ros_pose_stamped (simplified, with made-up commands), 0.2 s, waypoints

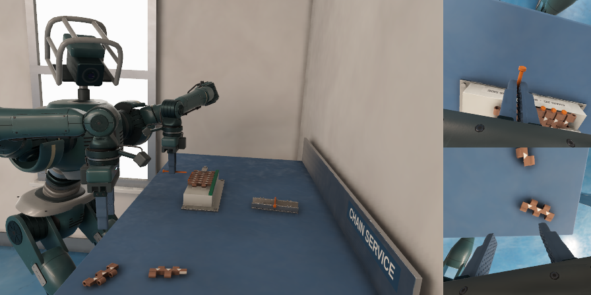R 441 -330 118, 2 0 -100, 56 -83 1, 64. L 316 106 93, 2 1 -100, -38 93 0, 4. Base. Camera 968 -861 446, -42 88 -23, 89 45 5
right_pose: {position: {x: 0.4413, y: -0.3303, z: 0.1184}, orientation: {x: 0.957, y: 0.291, z: 0.010, w: 0.001}}
right_gripper: {position: 0.0639}
left_pose: {position: {x: 0.3159, y: 0.1062, z: 0.0929}, orientation: {x: -0.192, y: 0.981, z: 0.003, w: 0.009}}
left_gripper: {position: 0.0038}
base: {forward: 0.0000, left: 0.0000, turn_left: 0.000}

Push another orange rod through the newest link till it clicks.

right_pose: {position: {x: 0.4415, y: -0.3299, z: 0.1187}, orientation: {x: 0.957, y: 0.292, z: 0.010, w: 0.001}}
left_pose: {position: {x: 0.3147, y: 0.1062, z: 0.0920}, orientation: {x: -0.187, y: 0.982, z: 0.001, w: 0.004}}
left_gripper: {position: 0.0000}
